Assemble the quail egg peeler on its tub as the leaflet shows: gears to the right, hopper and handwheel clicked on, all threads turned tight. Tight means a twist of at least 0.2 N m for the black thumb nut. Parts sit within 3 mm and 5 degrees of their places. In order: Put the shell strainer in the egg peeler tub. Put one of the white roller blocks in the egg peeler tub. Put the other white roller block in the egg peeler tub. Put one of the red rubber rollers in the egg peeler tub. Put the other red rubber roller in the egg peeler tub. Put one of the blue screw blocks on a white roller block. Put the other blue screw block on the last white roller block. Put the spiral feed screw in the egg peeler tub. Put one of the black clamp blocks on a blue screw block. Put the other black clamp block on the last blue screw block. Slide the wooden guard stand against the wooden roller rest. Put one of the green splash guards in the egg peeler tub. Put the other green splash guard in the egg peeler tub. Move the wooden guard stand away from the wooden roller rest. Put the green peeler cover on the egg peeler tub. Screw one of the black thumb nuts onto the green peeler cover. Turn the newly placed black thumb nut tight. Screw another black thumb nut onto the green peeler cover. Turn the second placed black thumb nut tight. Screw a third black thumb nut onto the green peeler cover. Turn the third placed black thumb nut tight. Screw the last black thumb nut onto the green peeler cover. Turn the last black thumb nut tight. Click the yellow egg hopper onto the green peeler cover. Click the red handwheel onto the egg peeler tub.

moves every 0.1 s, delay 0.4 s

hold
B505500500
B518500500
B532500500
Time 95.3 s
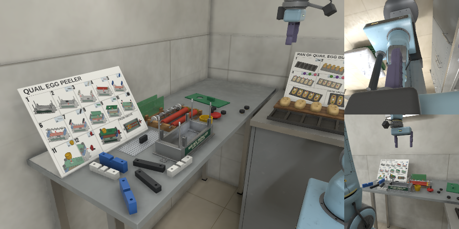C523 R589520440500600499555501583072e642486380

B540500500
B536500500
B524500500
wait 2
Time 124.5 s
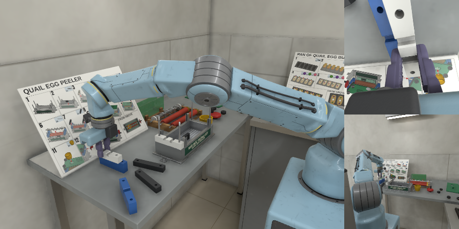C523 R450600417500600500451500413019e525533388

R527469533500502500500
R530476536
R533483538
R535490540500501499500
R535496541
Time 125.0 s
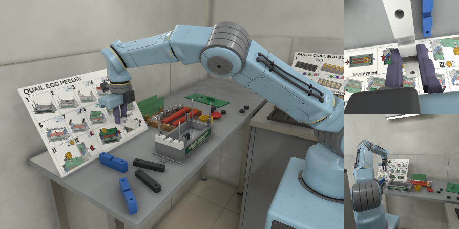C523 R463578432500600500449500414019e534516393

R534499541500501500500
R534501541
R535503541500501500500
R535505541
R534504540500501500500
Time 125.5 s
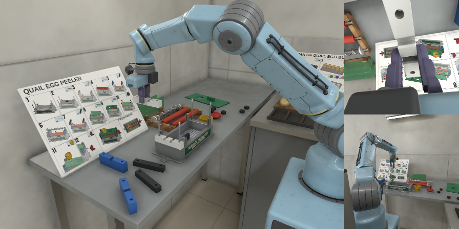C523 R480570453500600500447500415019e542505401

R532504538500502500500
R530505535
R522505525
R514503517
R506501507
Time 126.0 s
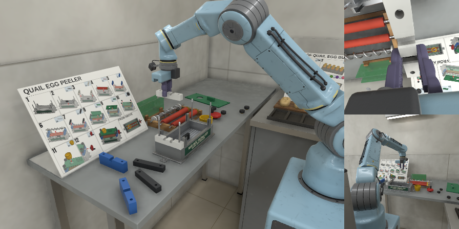C523 R499571476500600500446500416019e547501412

hold
hold
hold
R510501499
R521503498
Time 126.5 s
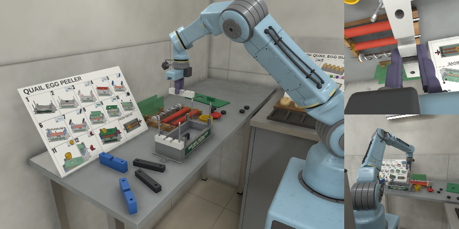C523 R509573488500600500445500417019e549501420

R530503498
R534504497
R534505497500500501500
R529504497
R518506499
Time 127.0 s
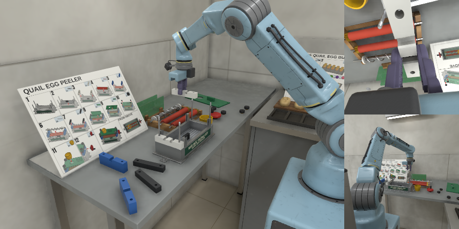C523 R514574488500600500445500417019e551499419

R508509499
R502510500
R500508500
R500505500
hold
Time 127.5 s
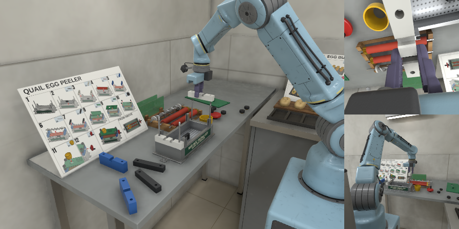C523 R529576487498600500445499417019e558492417

hold
hold
R500508499
R500517499
R500523499
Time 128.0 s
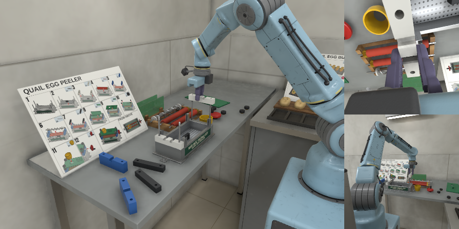C523 R529580487498600500445499417019e557493418

R500525499
R500525499
R500526499500500500500
R500525499
R500523499
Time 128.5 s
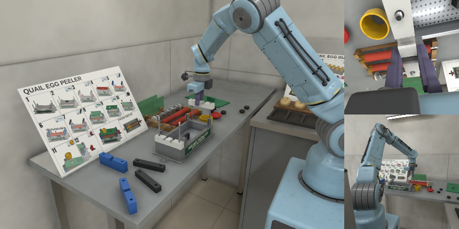C523 R529586487499600500445500417019e555496419

R500517499
R500512499
hold
hold
hold
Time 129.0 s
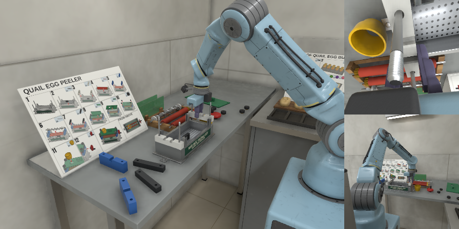C523 R529599487499600501445500417019e550501423

R500501499500500500510
R500501499500500500508
hold
hold
hold
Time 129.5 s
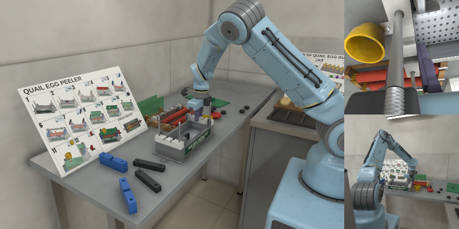C523 R529602487499600501445500417019e549503423

hold
R500492500
R500483501500499500500
R500471501500494500500
R500463501500488500500
R499458503500480500500
R495457507500473499507
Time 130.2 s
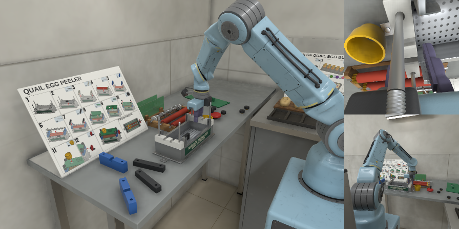C523 R530602487499600501445500417027e549502423

R487469516500470499500
R479482527500469499500
R472493536500468499500
R469499540500468500500
R470506538500468500500
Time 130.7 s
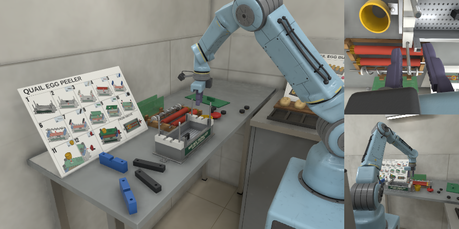C523 R529582488499600501471500404027e558493421

R473512534501468500500
R478520527501468500500
R484528521500468500500
R490533514500471500500
R494534508501475500500
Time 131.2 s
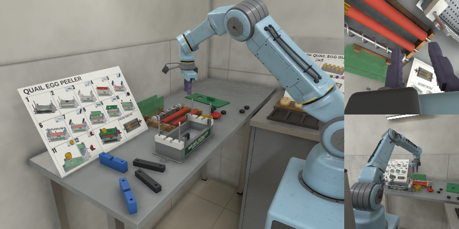C523 R514578506500600500530500405034e555504439

R496527502501481500500
R499518500500489500500
R500509500500495500500
hold
hold
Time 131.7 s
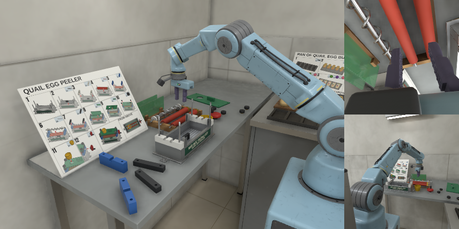C523 R507593516500600500576500435034e552518452

hold
R505505497
R510511493
R513517490
R513521490
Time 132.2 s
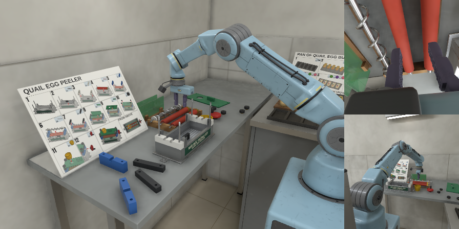C523 R506598516500600500583500444034e551520453

R510521493
R506518496
R503516498
R501513499
R501508499
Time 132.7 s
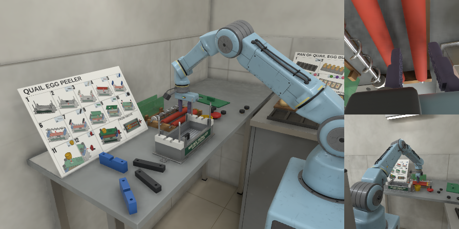C523 R512606512500600500583500444034e552517452

R502502499
hold
hold
R500501500500500500466
hold
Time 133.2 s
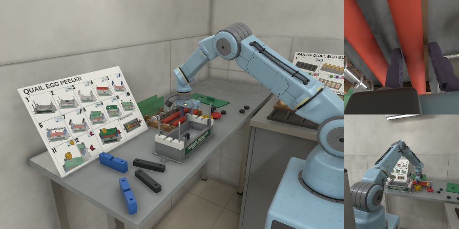C523 R513612511500600500583500444034e551519452

hold
hold
hold
hold
hold
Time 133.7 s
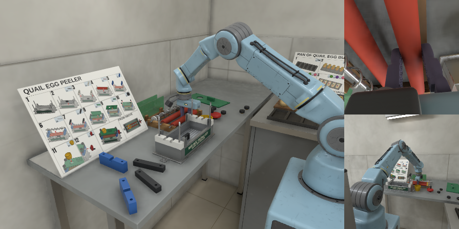C523 R513612511500600500583500444025e551518452

hold
R500490499
R500479498
R500467493
R500459488
R501453482
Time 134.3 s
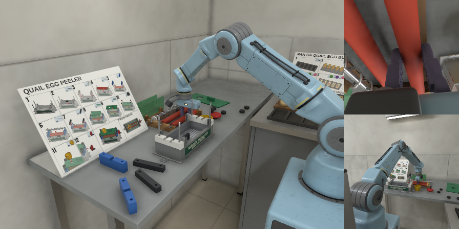C523 R513612511500600500583500444025e551518452

R501450479
R501450477
R501451475
R501460468
R501472458499499500500
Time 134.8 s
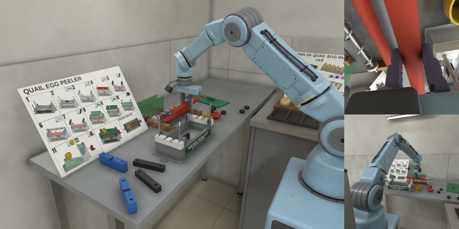C523 R514592505500600501583501444025e555508445

R501489451
R502504449
R501521454
R501533461
R501538467
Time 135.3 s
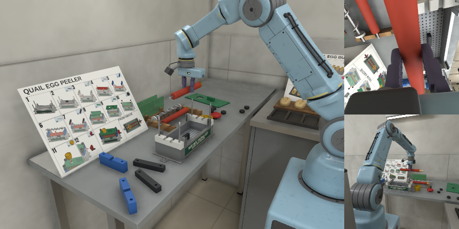C523 R514571487499600500583501444025e563493430

R501536472
R500527480
R500518488
R500508494
hold
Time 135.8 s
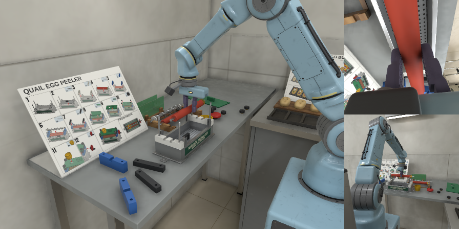C523 R515586465500600500583500444025e565488419

hold
hold
R500505499
R500510499501499499500
R500508499
hold
